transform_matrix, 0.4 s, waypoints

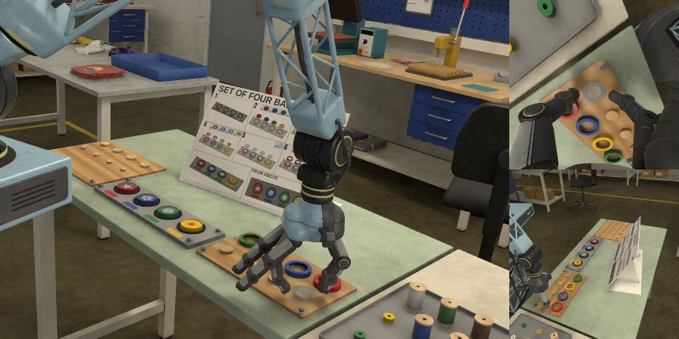R 456 -433 33, 0 0 -100, -61 80 0, 52, tips 0 -39 176, 30 125 157, 0 37 179, -30 125 157. Camera -482 -787 615, 83 43 -34, 49 -87 9
matrix: -0.795 -0.607 -0.004 0.456 -0.607 0.795 0.001 -0.433 0.002 0.003 -1.000 0.033; gripper: 0.052; thumb: 0.000 -0.039 0.176; index: 0.030 0.125 0.157; middle: 0.000 0.037 0.179; ring: -0.030 0.125 0.157

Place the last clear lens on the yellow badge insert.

matrix: -0.795 -0.607 -0.004 0.455 -0.607 0.795 0.000 -0.433 0.003 0.002 -1.000 0.022; middle: 0.000 0.036 0.178
